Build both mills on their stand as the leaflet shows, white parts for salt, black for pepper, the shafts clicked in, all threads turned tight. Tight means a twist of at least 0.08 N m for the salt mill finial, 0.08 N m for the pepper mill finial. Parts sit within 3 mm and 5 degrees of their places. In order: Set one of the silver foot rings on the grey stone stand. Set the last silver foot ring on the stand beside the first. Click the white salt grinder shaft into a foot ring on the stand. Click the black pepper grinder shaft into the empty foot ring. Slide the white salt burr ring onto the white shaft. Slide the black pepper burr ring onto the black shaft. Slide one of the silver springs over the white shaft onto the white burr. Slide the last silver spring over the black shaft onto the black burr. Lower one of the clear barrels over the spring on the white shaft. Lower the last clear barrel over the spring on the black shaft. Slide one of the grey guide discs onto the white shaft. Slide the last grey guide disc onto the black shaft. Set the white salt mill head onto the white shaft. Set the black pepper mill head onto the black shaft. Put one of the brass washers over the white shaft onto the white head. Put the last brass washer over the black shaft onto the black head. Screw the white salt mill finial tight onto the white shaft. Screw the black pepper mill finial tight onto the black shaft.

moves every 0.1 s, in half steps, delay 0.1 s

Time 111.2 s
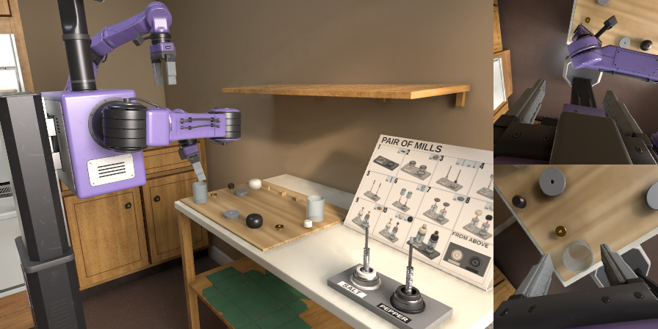C514 R454593579525597505519500402075e483535504 L430507574500600500559500419094e356476605

R501526498
R501540498e498528496
R501546498
R501540498
R501530498
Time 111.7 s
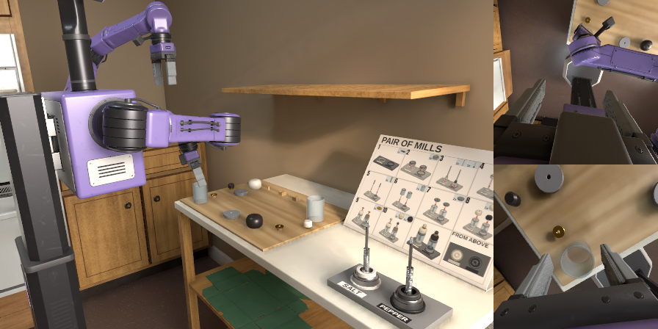C514 R454601579525597505519500402075e482539504 L430507574500600500559500419094e356476605

R500516500
R500508500
hold
hold
hold
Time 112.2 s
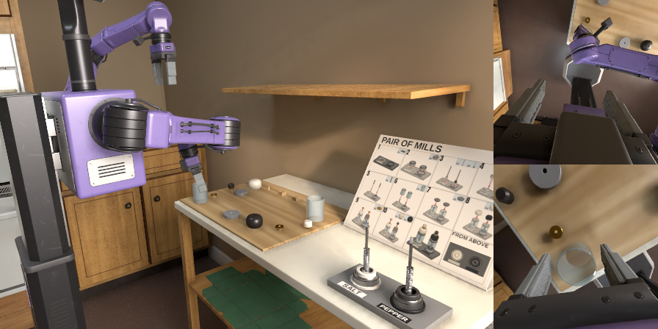C514 R454603579525597505519500402075e482540504 L430507574500600500559500419094e356476605

R500498500500500500466
hold
hold
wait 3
R501480498
R502458494e510478497
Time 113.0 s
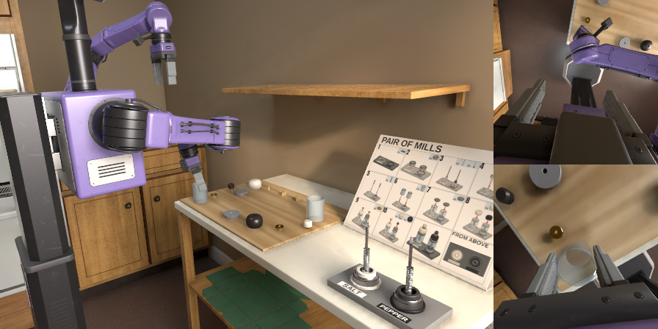C514 R454603579525597505519500402054e482540504 L430507574500600500559500419094e356476605

R515434476499496502500e529472476
R528424454498494506500
R545428429498490510500
R558438411495488514500e568472411
R566452400494486515500e567488391
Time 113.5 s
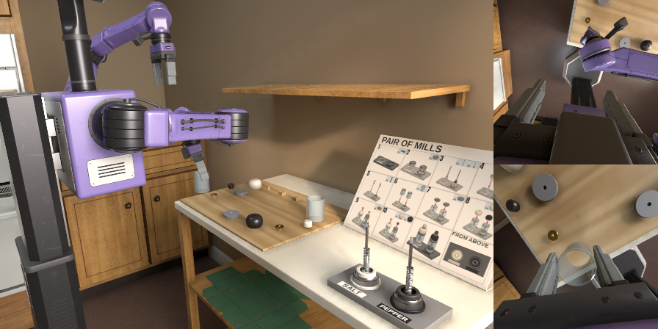C514 R460588570521598506523501403054e493533492 L430507574500600500559500419094e356476605

R568462396492484514500e559498382
R569470395494484513500e548496380
R569476395494486513500e538498377
R571478393494486513500e528496373
R573480393492486511500e517500375
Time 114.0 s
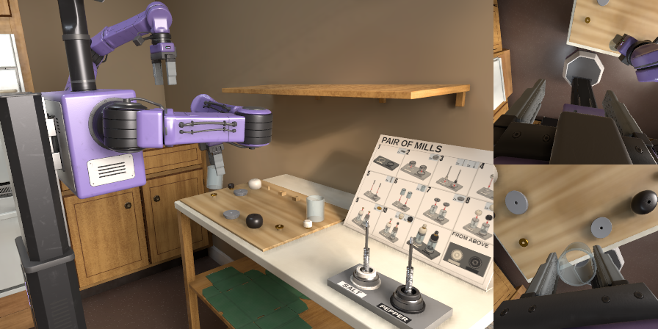C514 R476580546510599505535501406054e504532464 L430507574500600500559500419094e356476605

R575480394493486510500e506498380
R577480395493488510500e497496386
R577480395494490508500e489494387
R578480396495492507500e481492391
R578478396e474488391
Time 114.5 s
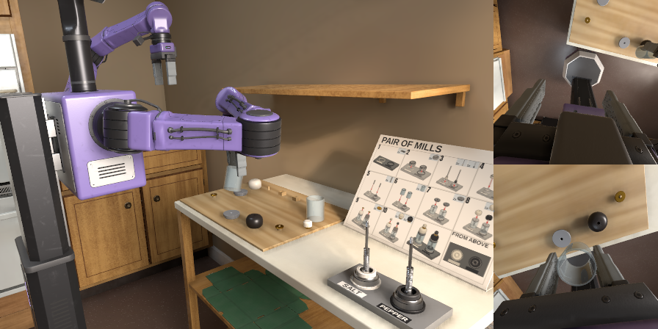C514 R493576522502600502544501410054e503532437 L430507574500600500559500419094e356476604

R580476397e469486402
R579472399500502497500e464486406
R580470400501504496500e459486412
R580470400502508494500
R579468399502510494500
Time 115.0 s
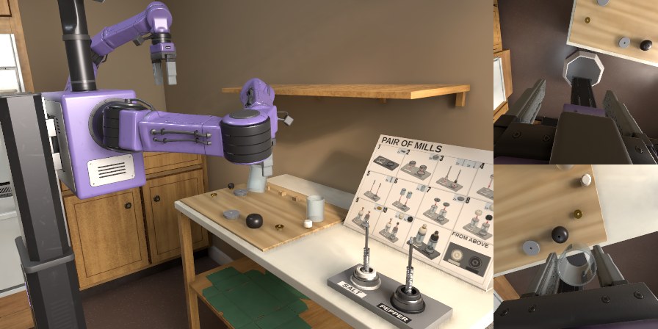C514 R511569499503600502543501410054e494528415 L430507574500600500559500419094e356476605

R577466398501514491500
R577466398502514490500
R577468398504516488500
R574470398502518490500
R573472397502518490500
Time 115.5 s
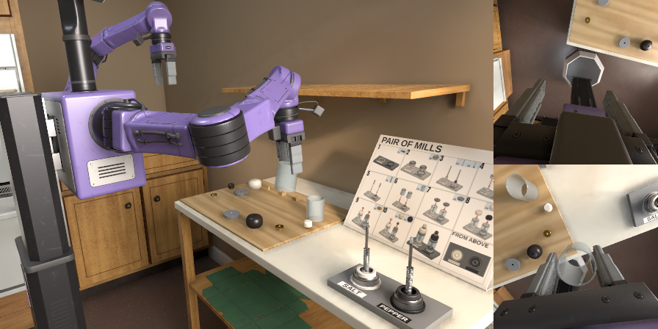C514 R529562476510599504533501406054e483525401 L430507574500600500559500419094e356476605

R572474394502518490500
R573478393501518488500
R572480391501518488500
R572486391501518488500
R570492390501518488500
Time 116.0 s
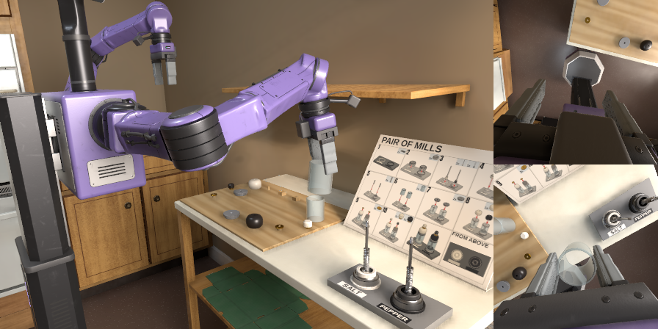C514 R546557451519598504519500402054e475524394 L430507574500600500559500419094e356476605

R568504394502518490500e479496488
R563518400501516491500e483494490
R548534421500512493500
R531548449499508494500
R516562477
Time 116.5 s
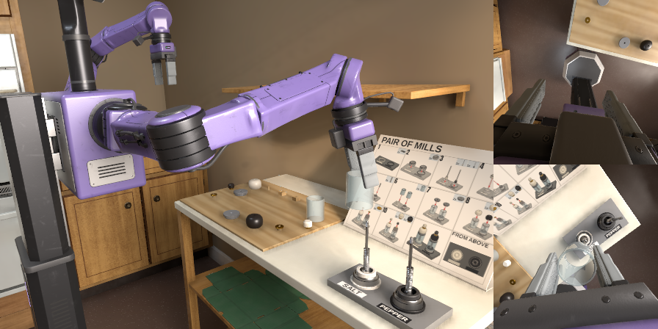C514 R560561428526597502507501400054e472524391 L430507574500600500559500419094e356476605

R505576493
R500588500
R499596502
R499600502
R499596502
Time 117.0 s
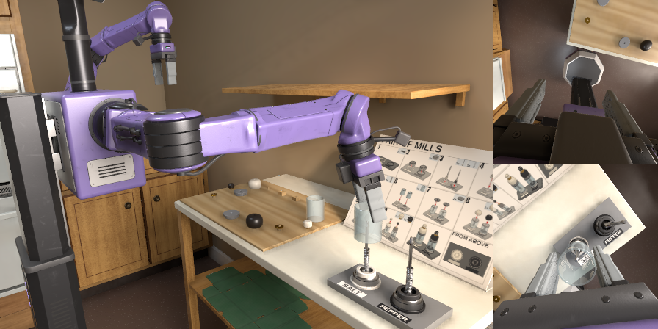C514 R561579427526597502506500400054e471524391 L430507574500600500559500419094e356476605

R499576502
R499554502
R499528502
R499512502
hold
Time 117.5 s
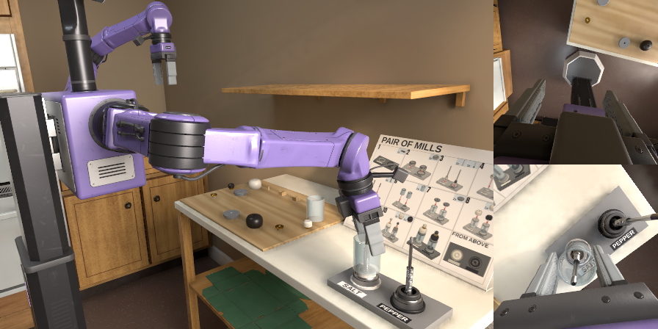C514 R561593427526596502506500400054e472525391 L430507574500600500559500419094e356476605

hold
hold
R499504502
R499510502
R499516502
R500520500
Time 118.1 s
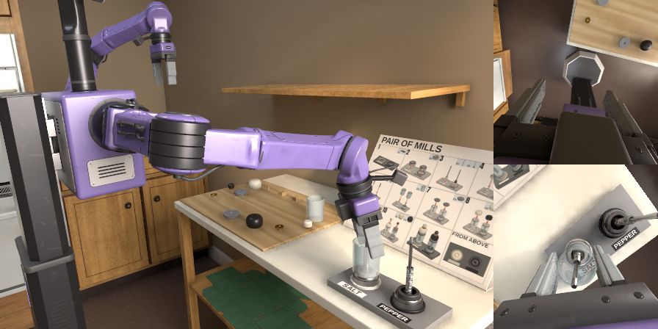C514 R561596427526597502506500400054e472525392 L430507574500600500559500419094e356476604

hold
hold
R500502500
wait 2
R500502500500500500513
hold
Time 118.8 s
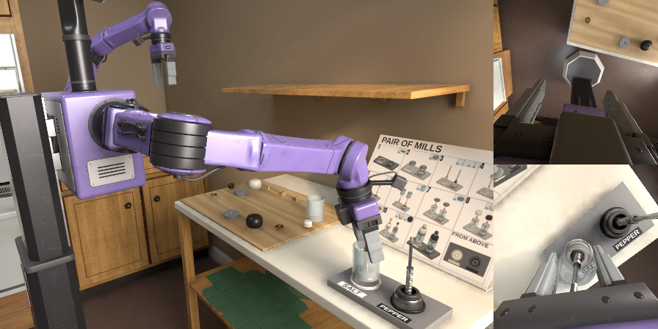C514 R561597427526597502506500400059e472526392 L430507574500600500559500419094e356476605

hold
hold
hold
R500498500
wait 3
R500480500500500500508
R502456501
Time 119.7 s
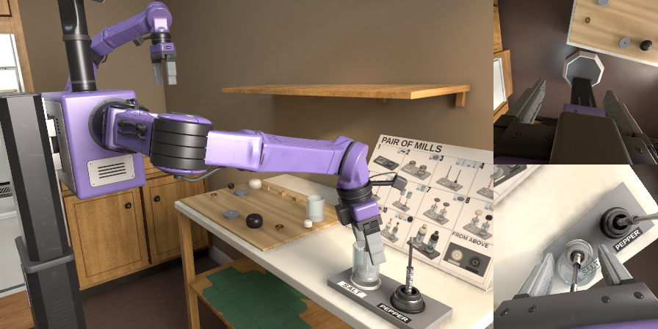C514 R561597427526597502506500400068e472526392 L430507574500600500559500419094e356476604

R507426505501498498500
R514410512501496496500
R532404530501490491500
R548408556501486488500
R550428585500486486500
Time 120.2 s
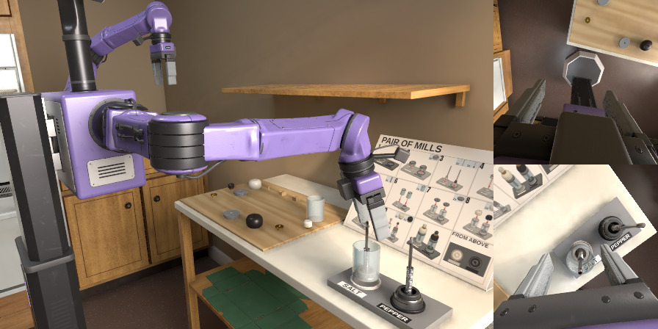C514 R565579431530595504510501401075e474525393 L430507574500600500559500419094e356476604

R540450609502490484500
R523472624502496484500
R507486629502500487500
R491498631501504491500
R481506628500506493500
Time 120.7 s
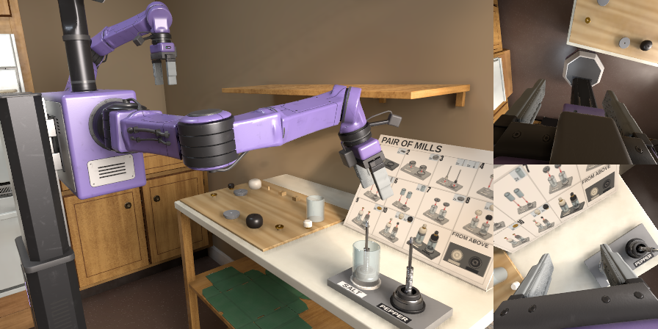C514 R571570457540592506515500401075e485526402 L430507574500600500559500419094e356476604

R473514628502506494500e541514549 Le500500500
R468518625502504494500
R464522624502504494500
R462522623
R458526622501500496500
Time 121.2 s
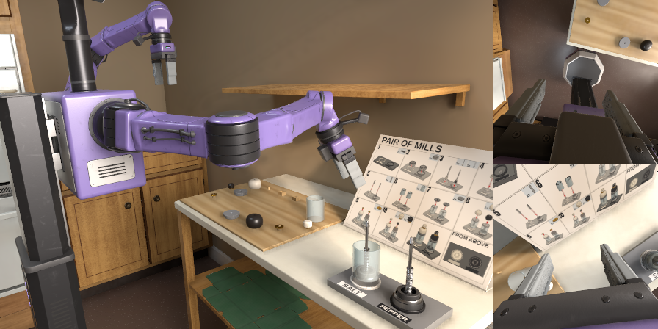C514 R565574486544589505511500401075e495529415 L430507574500600500559500419094e356476604

R459530620501498496500e535518571
R457538619502496494500e531522574
R458544615502494494500e527526576
R462554603502490494500e520526568
R469558586501490496500
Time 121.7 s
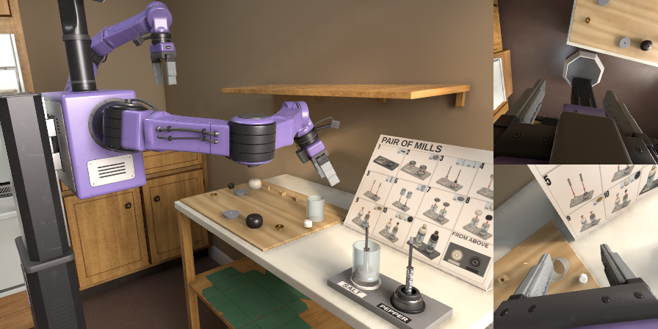C514 R555582513548588507514500401075e502534432 L430507574500600500559500419094e356476604

R480554557501492496500
R491544530501494498500
R498526510501496498500
R499512502
hold
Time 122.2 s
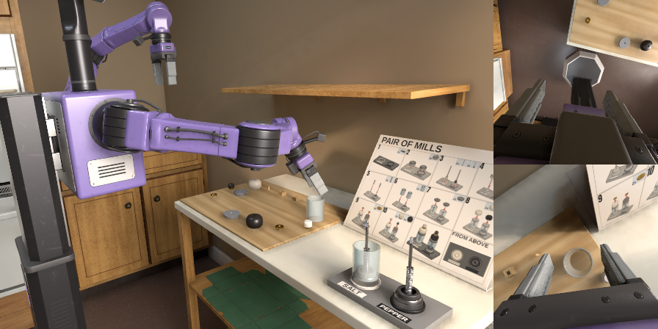C514 R552592524549587509519500402075e503537438 L430507574500600500559500419094e356476605

hold
hold
R500512500
R500526500
R500540500
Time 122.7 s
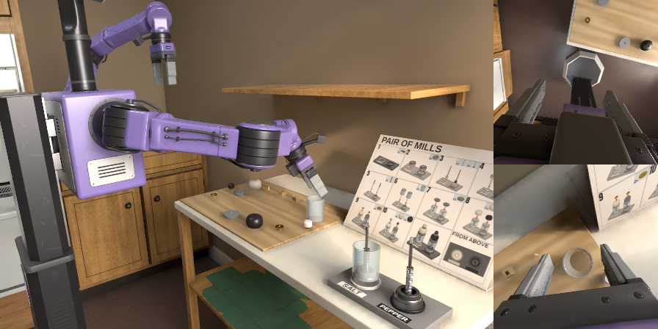C514 R552595523549587509519500402075e503537438 L430507574500600500559500419094e356476605

R501544498
R498540499e498518503
R498532499e497518500
hold
R500508500
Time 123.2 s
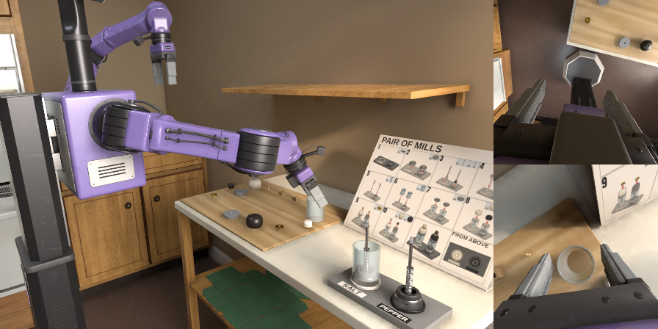C514 R552602523549587509519500402075e502541438 L430507574500600500559500419094e356476604

hold
hold
R500500500500500500466
hold
hold
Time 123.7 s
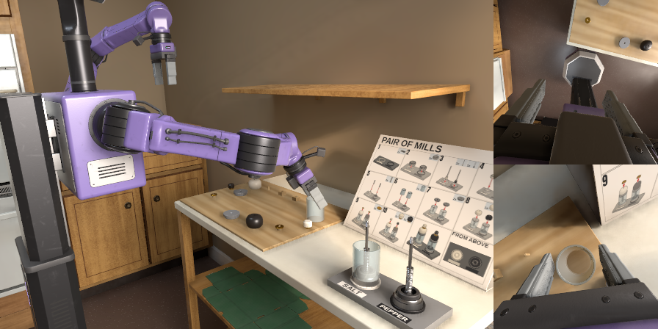C514 R552602523549586509519500402053e502541439 L430507574500600500559500419094e356476604

hold
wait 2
R500478497
R501456491
R508434464
R516430433
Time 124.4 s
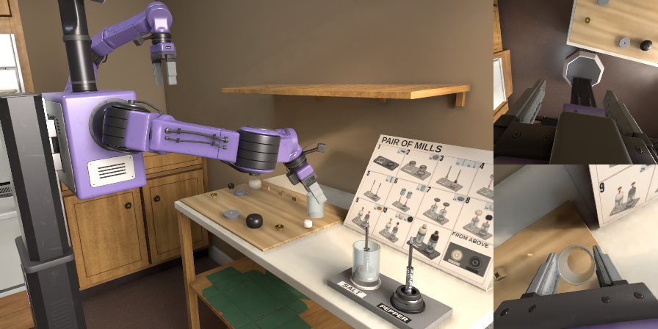C514 R552596521549586510519500402053e502538436 L430507574500600500559500419094e356476604

R522434403499502502500e477474418
R529442386499504502500
R530450377499506502500
R533452377499508502500
R532454375499508502500
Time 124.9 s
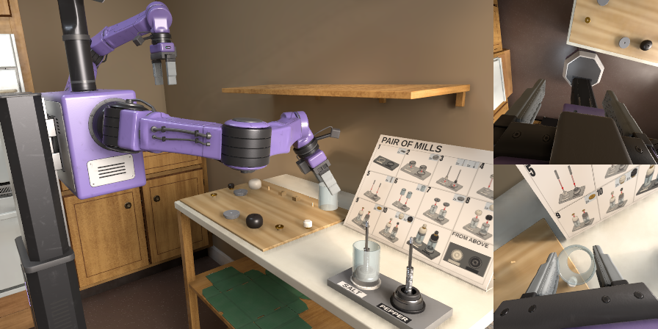C514 R559583496549587508516500401053e495531416 L430507574500600500559500419094e356476605

R532456375500510500500
R532456375500512500500
R532454375500512500500
R530454377500512500500
R530454377500510500500
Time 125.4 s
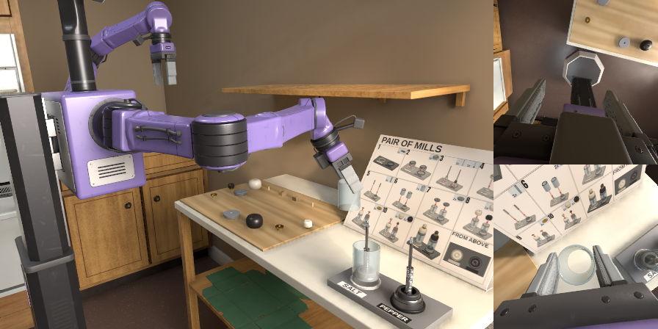C514 R566572468549587504507500400053e484527402 L430507574500600500559500419094e356476605

R528454378500510500500
R526454376498508499500
R523454374498506499500
R520456375498506499500
R517458375e461492475
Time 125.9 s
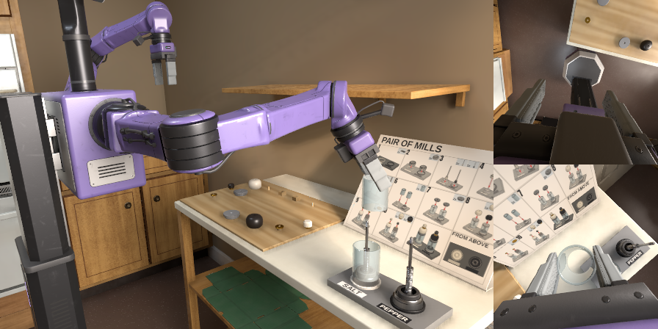C514 R572561436550587501501500400053e474525393 L430507574500600500559500419094e356476605

R516464374500500500500e463492479
R514474373500496500500e465490480
R510488378500492500500e467496481
R506512401
R505538430498494499500
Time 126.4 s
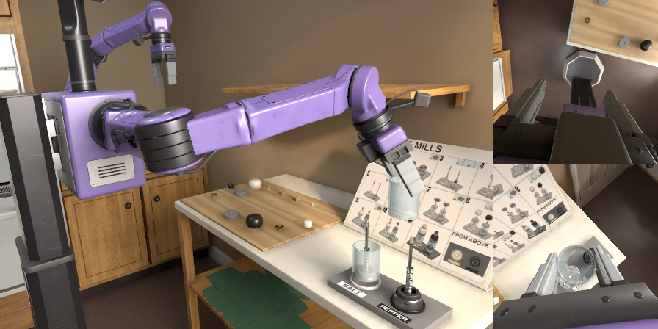C514 R574558411550587503505500400053e467524389 L430507574500600500559500419094e356476604

R503560465
R500574486
R498588499
R499596502
R499600502
